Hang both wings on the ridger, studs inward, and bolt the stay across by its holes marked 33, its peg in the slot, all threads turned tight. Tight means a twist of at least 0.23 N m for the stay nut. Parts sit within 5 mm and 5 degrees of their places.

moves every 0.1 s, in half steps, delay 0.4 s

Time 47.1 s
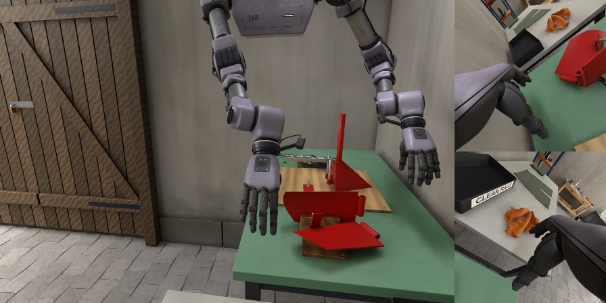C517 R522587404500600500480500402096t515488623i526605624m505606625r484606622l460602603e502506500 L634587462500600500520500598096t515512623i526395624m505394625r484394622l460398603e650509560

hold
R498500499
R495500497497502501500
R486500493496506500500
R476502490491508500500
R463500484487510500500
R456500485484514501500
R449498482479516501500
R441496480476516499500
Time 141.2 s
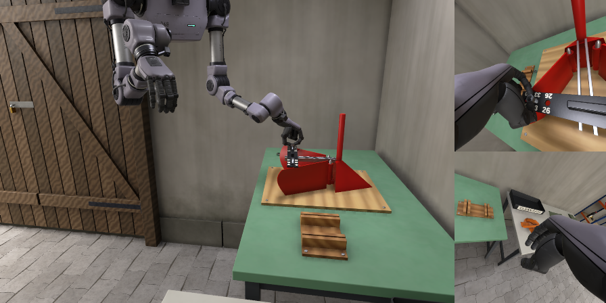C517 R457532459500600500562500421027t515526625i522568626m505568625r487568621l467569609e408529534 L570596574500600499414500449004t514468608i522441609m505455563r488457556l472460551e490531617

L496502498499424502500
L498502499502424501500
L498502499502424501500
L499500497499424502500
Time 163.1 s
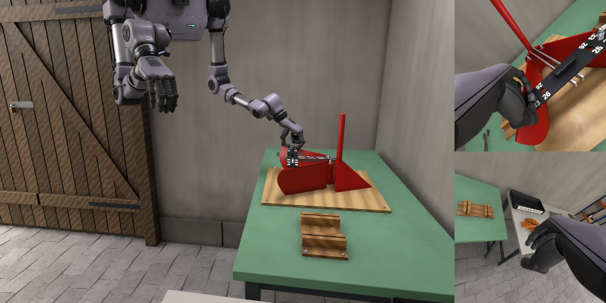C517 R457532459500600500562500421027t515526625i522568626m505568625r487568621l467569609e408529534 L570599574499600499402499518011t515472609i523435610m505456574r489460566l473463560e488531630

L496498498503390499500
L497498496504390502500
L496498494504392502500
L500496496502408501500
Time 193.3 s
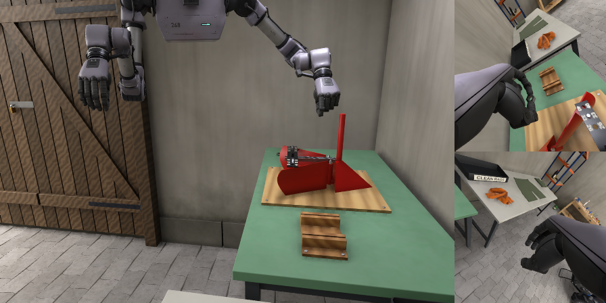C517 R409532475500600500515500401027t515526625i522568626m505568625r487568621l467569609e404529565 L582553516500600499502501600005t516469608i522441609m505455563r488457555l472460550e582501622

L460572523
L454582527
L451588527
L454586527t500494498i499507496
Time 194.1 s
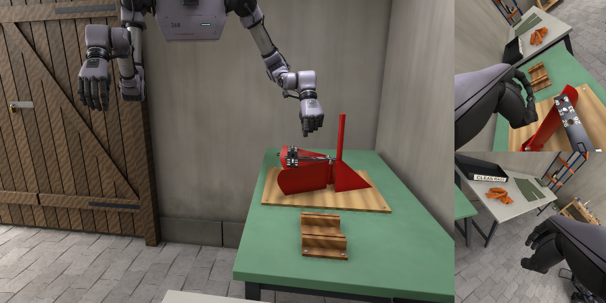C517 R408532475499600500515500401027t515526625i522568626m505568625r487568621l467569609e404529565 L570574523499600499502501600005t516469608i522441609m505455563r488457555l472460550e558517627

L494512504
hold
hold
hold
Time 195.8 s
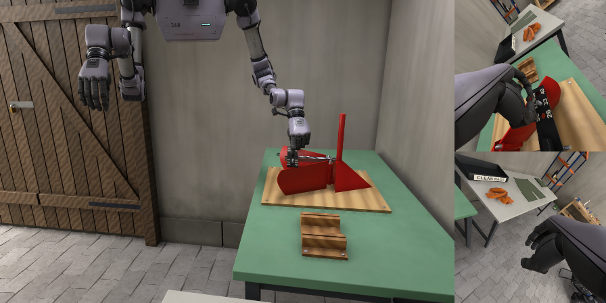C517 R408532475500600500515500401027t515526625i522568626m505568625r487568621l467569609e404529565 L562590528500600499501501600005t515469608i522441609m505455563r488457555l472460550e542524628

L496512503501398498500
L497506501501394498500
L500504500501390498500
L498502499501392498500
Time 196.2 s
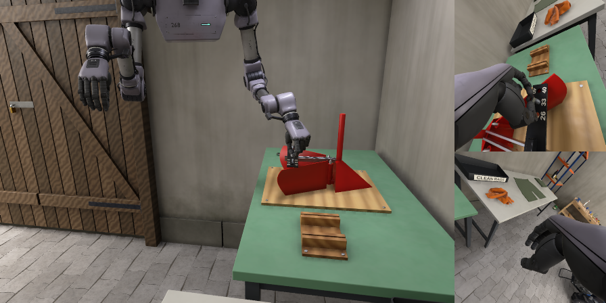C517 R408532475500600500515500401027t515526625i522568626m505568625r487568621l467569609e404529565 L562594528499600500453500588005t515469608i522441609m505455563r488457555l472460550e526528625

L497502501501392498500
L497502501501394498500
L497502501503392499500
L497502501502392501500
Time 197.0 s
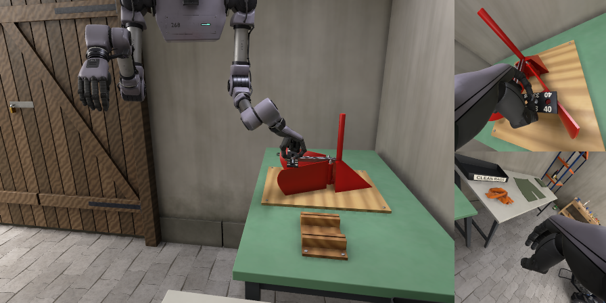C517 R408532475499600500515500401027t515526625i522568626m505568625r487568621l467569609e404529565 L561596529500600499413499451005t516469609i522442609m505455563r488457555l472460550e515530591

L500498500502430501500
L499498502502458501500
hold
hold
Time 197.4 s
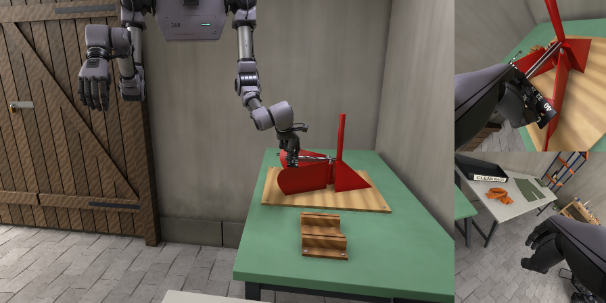C517 R408532475500600500515500401027t515526625i522568626m505568625r487568621l467569609e404529565 L560597529501600499472500404005t516469609i522442609m505455563r488457555l472460550e524527575

hold
L500500500
hold
L500502500t501492496i499507496
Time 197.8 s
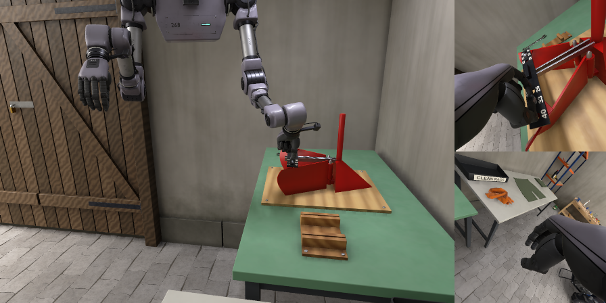C517 R408532475500600500515500401027t515526625i522568626m505568625r487568621l467569609e404529565 L560596529501600500498500400005t516469609i522442609m505455563r488457555l472460550e528526573

L500504500499502502500
L499504502499506502500i499508496
L499504502500510500500
L499504502500518500500
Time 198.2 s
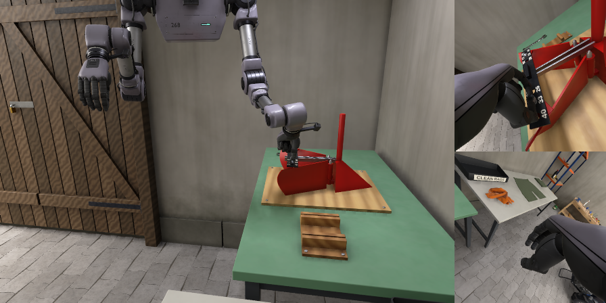C517 R408532475500600500515500401027t515526625i522568626m505568625r487568621l467569609e404529565 L560596529500600500497500400005t516469609i522442609m505455563r488457555l472460550e528526573

L499504502500528500500
L499504502500544500500
L501502503500560500500
L501502503498578499500
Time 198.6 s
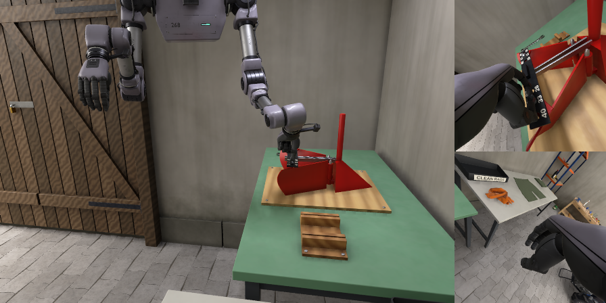C517 R408532475500600500515500401027t515526625i522568626m505568625r487568621l467569609e404529565 L560597529500600500492500400005t516468608i522442609m505455563r488457555l472460550e526526574

L502502501498594499500
L502500501501606498500
L502500501501610498500
L502500501498608499500
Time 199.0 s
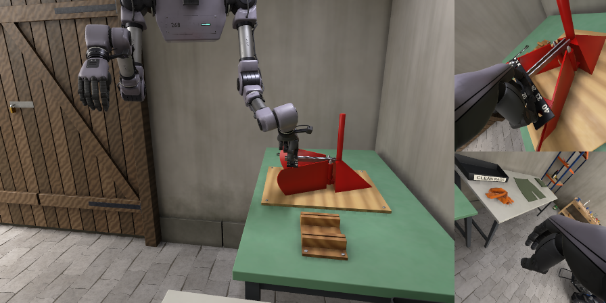C517 R408532475500600500515500401027t515526625i522568626m505568625r487568621l467569609e404529565 L561598529499600500462500408005t516469608i522442609m505455563r488457555l472460550e522528578

L502500501498608499500
L503500499498608499500
L501500498497610501500
L501500498497608501500
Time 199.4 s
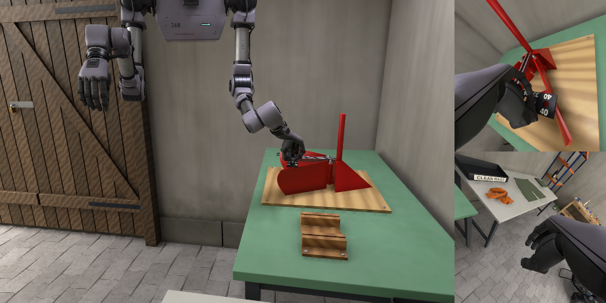C517 R408532475500600500515500401027t515526625i522568626m505568625r487568621l467569609e404529565 L561598529500600501409500459005t516469608i522442609m505455563r488457555l472460550e514531594

L501498498498610499500
L501498498500608500500
L501498498499606502500
L499498497499602502500
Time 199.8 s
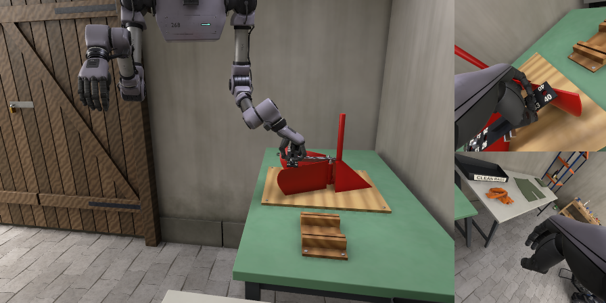C517 R408532475500600500515500401027t515526625i522568626m505568625r487568621l467569609e404529565 L562598529500600501412499547005t516468608i522442609m505455563r488457555l472460550e518530618

L499498497499602502500
L499500497499604502500
L498498499499606502500
L498498499501610503500
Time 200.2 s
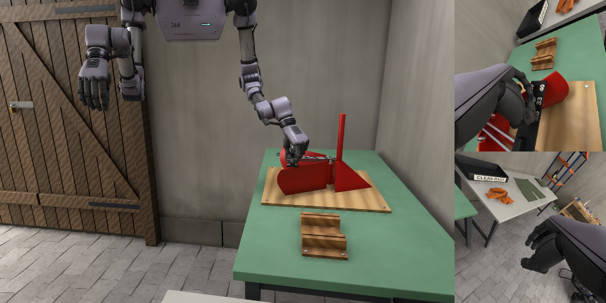C517 R408532475500600500515500401027t515526625i522568626m505568625r487568621l467569609e404529565 L562598528501600501464499593005t516468608i522442609m505455563r488457555l472460550e530527625

L498498499501608503500
L498498499501610503500
L498498499501608503500
L497498501501608503500
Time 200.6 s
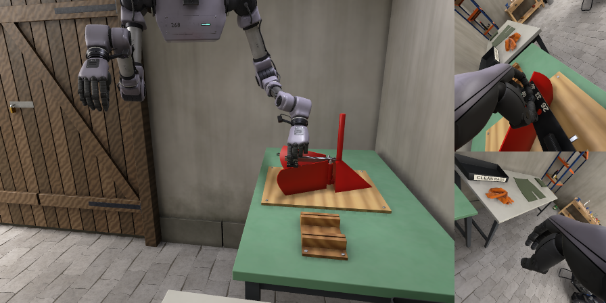C517 R408532475500600500515500401027t515526625i522568626m505568625r487568621l467569609e404529565 L561598528502600500548499588005t516468608i522442609m505455563r488457555l472460550e553522618

L497498501502610501500
L497498501502608501500
L499498502504608500500
L499498502503602499500
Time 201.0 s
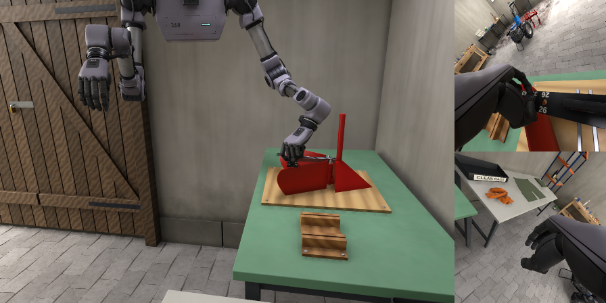C517 R408532475499600500515500401027t515526625i522568626m505568625r487568621l467569609e404529565 L561598528501600499594499535005t515468608i522442609m505455563r488457555l472460550e556523603

L497498501503580499500
L499498502503554499500
L500498500503526499500
hold
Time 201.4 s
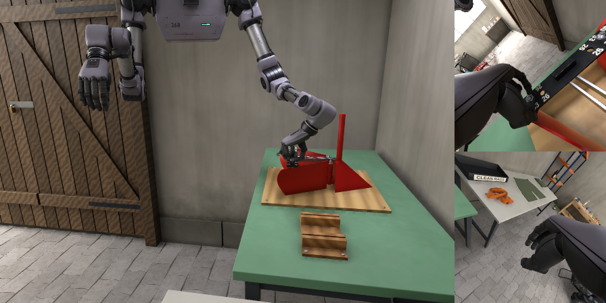C517 R408532475499600500515500401027t515526625i522568626m505568625r487568621l467569609e404529565 L560598528500600499585499447004t515468608i522442609m505455563r488457555l472460550e545524578

hold
L498498499500498500500t502494498i500507496
L499498497500494500500t501497499i500503498
L499498497500482500500t499500500i500499500
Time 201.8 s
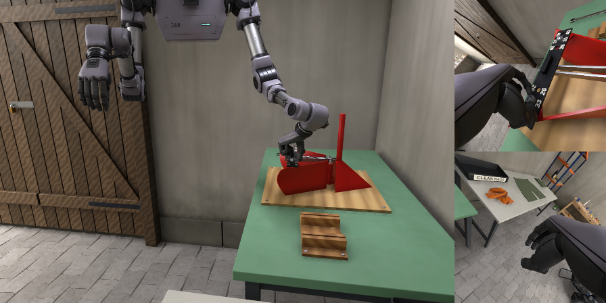C517 R408532475500600500515500401027t515526625i522568626m505568625r487568621l467569609e404529565 L560598528500600500563500422005t515468608i522442609m505455563r488457555l472460550e540524574

L500498496500466500500t499501500
L502500496500438500500t500501500
L504500497498412499500t500501500i500499500
L506500501498396499500t500502500i500498500
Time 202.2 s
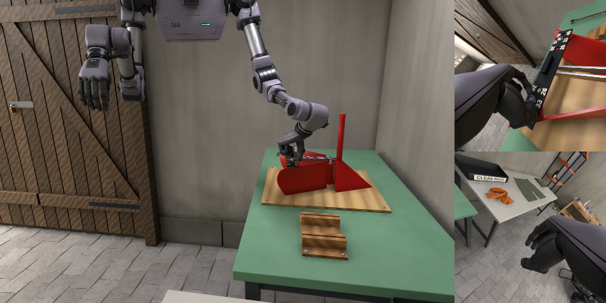C517 R408532475500600500515500401027t515526625i522568626m505568625r487568621l467569609e404529565 L560598528500600500564500423005t516469608i522442609m505455563r488457555l472460550e540524574

L504500500499392502500t500504500i500496500
L503500499499386502500t500503500
L504500500497386501500t500501500m500500501r500500501
L504500502496388500500t500499500i500498500m500501505r500502505l500501504
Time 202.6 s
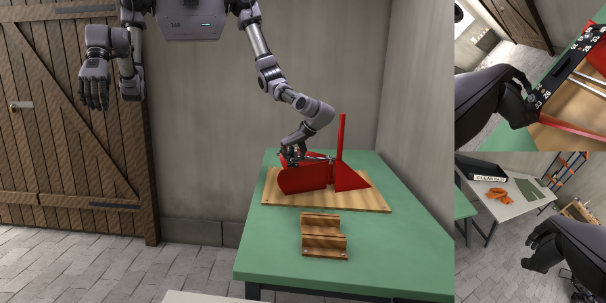C517 R408532475500600500515500401027t515526625i522568626m505568625r487568621l467569609e404529565 L561597527501600500595499467008t515470608i522440610m505455563r488457555l472460550e551524586

L503500504497390501500m500500506r500501505l500501505
L503500504497388501500m500500506r500501505l500501504
L503500504496388498500m500500505r500501505l500501504
L501500503496392498500m500501505r500501505l500501504
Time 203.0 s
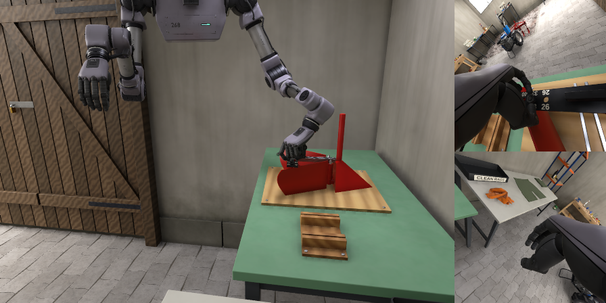C517 R408532475500600500515500401027t515526625i522568626m505568625r487568621l467569609e404529565 L561598527501600501592499540012t515473608i522436610m505455563r488457556l472460550e557523603

L501500503496394498500l500501503
L500498504499392497500l500501502
L497500505499392497500
L496500503500392496500
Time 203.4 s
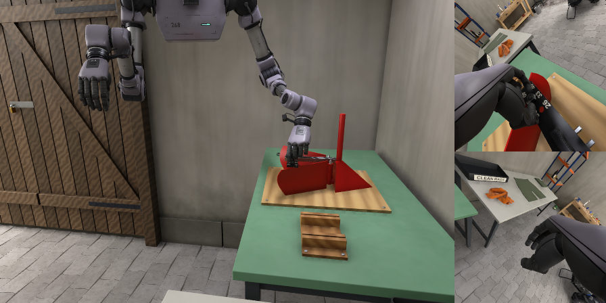C517 R408532475500600500515500401027t515526625i522568626m505568625r487568621l467569609e404529565 L562598528499600501523499597012t515472608i523435610m505456571r489460563l473461557e545524625

L496500503500390496500
L497500501500390496500
L497498501501390498500
L496498500501386498500
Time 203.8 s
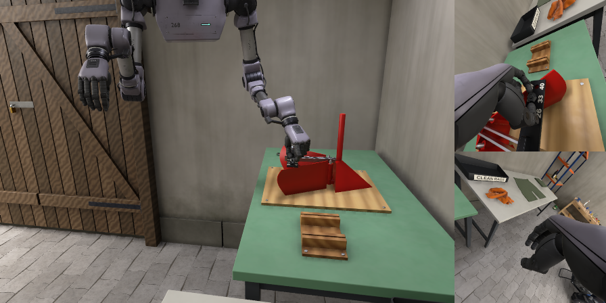C517 R408532475500600500515500401027t515526625i522568626m505568625r487568621l467569609e404529565 L562598529498600500445499584011t515472608i523435610m505456574r489460566l473463559e524528623

L496498500504390497500
L496498498503390499500
L496498498503390499500
L496498498503390499500
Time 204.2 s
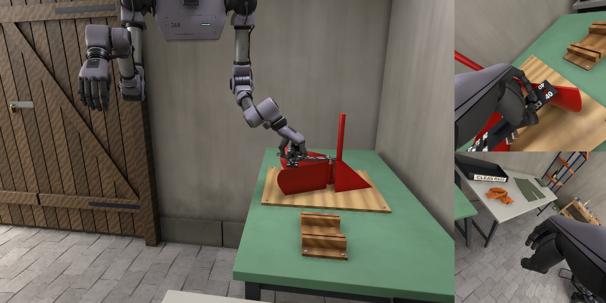C517 R408532475499600500515500401027t515526625i522568626m505568625r487568621l467569609e404529565 L561598529499600499401499516011t515472608i523435610m505456574r489460566l473463559e514531608

L497498496503390499500
L497498496504402500500
L499496497504422502500
L498498499502450501500
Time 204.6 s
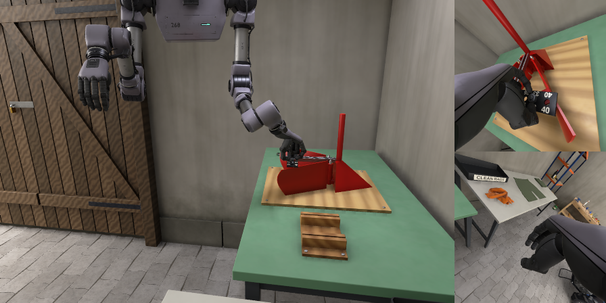C517 R408532475500600500515500401027t515526625i522568626m505568625r487568621l467569609e404529565 L560598529500600499422499438011t515472608i523435610m505456574r489460566l473463559e516530587

hold
hold
hold
L500500500500504500500t500499500i500501500
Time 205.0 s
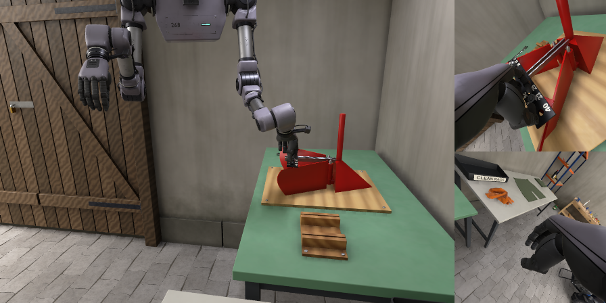C517 R408532475500600500515500401027t515526625i522568626m505568625r487568621l467569609e404529565 L560598529500600499472499404011t515472608i523435610m505456574r489460566l473463559e523527576

L500500500500510500500t500496500i499505500
L499500502500524500500t500496500
L501500503500542500500i499505500
L501502503500564500500t500502500i499505500
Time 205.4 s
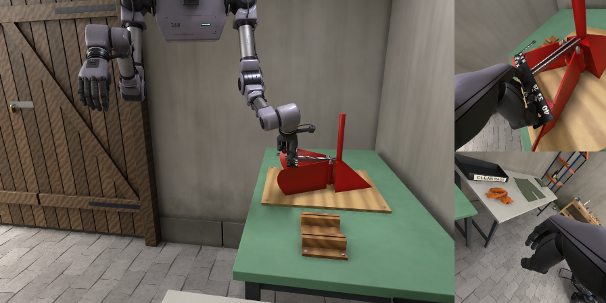C517 R408532475500600500515500401027t515526625i522568626m505568625r487568621l467569609e404529565 L560597529501600500480500402011t515472608i523435610m505456574r489460566l473463559e524527575

L503502504500584500500t500500499i500502499
L503500504500598500500t501496498i500505497m500500498r500500498l500500498
L502500501500608500500t501491497i499508495m500500497r500500497
L503500499498612499500i499508495m500500497r500500497l500500497
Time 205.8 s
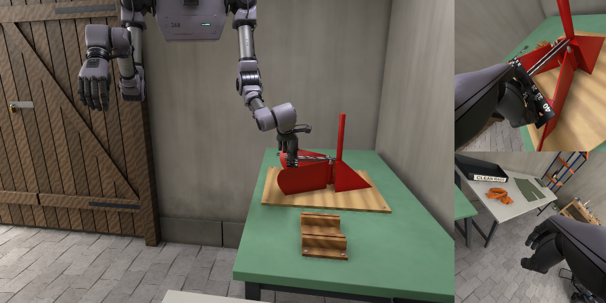C517 R408532475500600500515500401027t515526625i522568626m505568625r487568621l467569609e404529565 L560597529500600500462500407006t515469608i522439610m505456574r489460566l473463559e522528578

L503502499498610499500t501491497i499510495m500500497r500500497
L503502499498612499500m500500497r500500497l500500498
L501502498498612499500m500500497r500500497l500500498
L501502498499610502500m500500497r500499497l500500498
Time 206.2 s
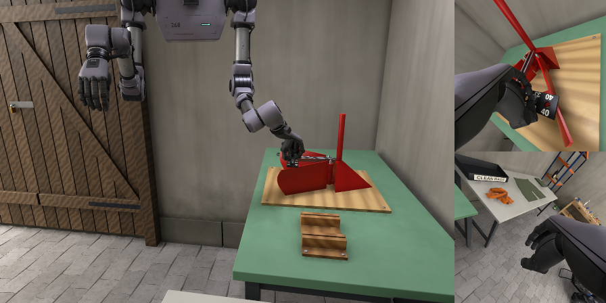C517 R409532475500600500515500401027t515526625i522568626m505568625r487568621l467569609e404529565 L561597530499600501407500463004t516468607i522441609m505456571r489460563l473463558e513531599

L499502497499612502500
L499502497497610501500m500500497r500499498l500499498
L499502497497608501500
L499502497499602502500m500499497r500499498l500499498
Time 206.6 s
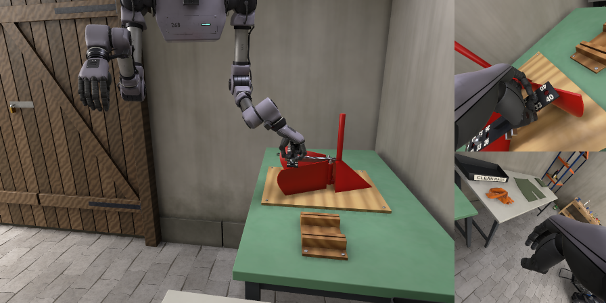C517 R409532475500600500515500401027t515526625i522568626m505568625r487568621l467569609e404529565 L562597529500600501406500535003t515467607i522441610m505456568r489460560l473463555e515530614

L497502496499602502500
L497502496501604503500
L496502498501610503500r500499500l500499499
L496502498501610503500
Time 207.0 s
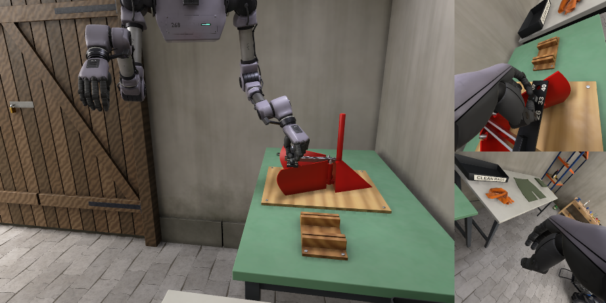C517 R409532475500600500515500401027t515526625i522568626m505568625r487568621l467569609e404529565 L562597528501600500462500593003t515467607i522441610m505456565r488458557l473462553e530527625

L496502500501612503500
L496502500501612503500
L497502501501612503500
L496502503502612501500
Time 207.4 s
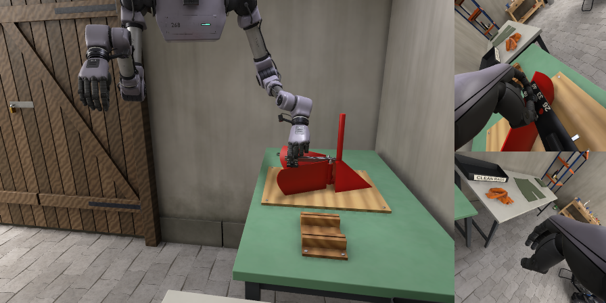C517 R408532475500600500515500401027t515526625i522568626m505568625r487568621l467569609e404529565 L562597527501600500539499592004t515467607i522441610m505455563r488457556l473461551e550523622

L496502503502614501500
L498502504504610502500
L500502504504610500500
L500500504503598499500
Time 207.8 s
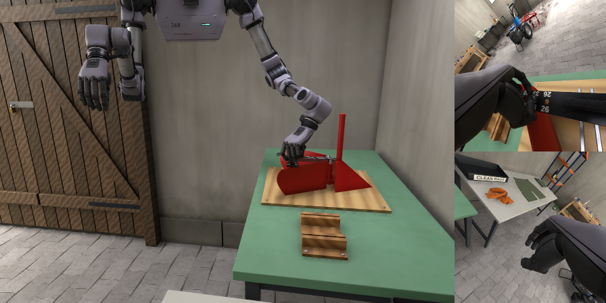C517 R408532475499600500514500401027t515526625i522568626m505568625r487568621l467569609e404529565 L561597527501600499597499523004t515467607i522441610m505455563r488457556l472460551e555523597

L500500504503578499500
L501500503503548499500
L502500501503520499500
hold
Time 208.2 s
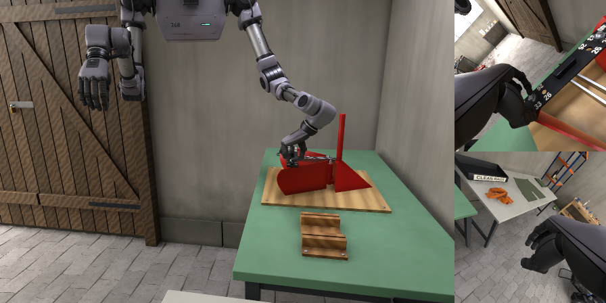C517 R408532475499600500515500401027t515526625i522568626m505568625r487568621l467569609e404529565 L560597527500600499583499444004t515467607i522441610m505455563r488457556l472460551e544524577

hold
L504500502500496500500t501495499i499507496
L504502502500492500500t500499500i500502499
L503502499500482500500t500501500i500499500
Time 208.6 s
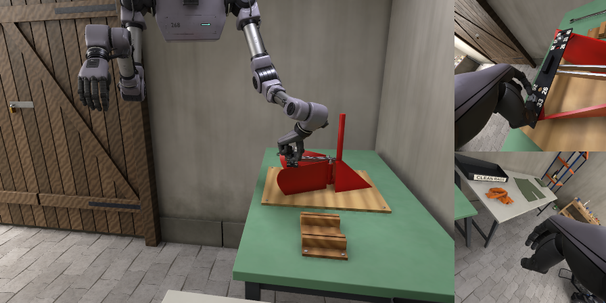C517 R408532475499600500515500401027t515526625i522568626m505568625r487568621l467569609e404529565 L560597528500600500562500422004t515467607i522441610m505455563r488457556l472460551e540524573

L503502499500464500500
L503502499500436500500t500502500i500499500
L504502497500410500500i500499500
L505500498499394502500t500505501i500496500
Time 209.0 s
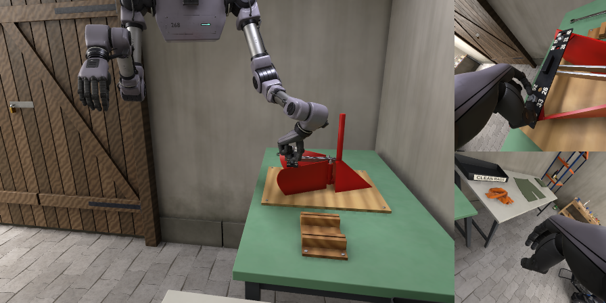C517 R408532475500600500515500401027t515526625i522568626m505568625r487568621l467569609e404529565 L560597528500600500565500424004t514467607i522441610m505455563r488457556l472460551e541524574

L505500498499390502500t501505501i501496500
L504500500499388502500t501504500
L502498501497386501500t501500500i500498500m500501505r500502504l500501503
L502498501497388501500m500502507r500503506l500501504
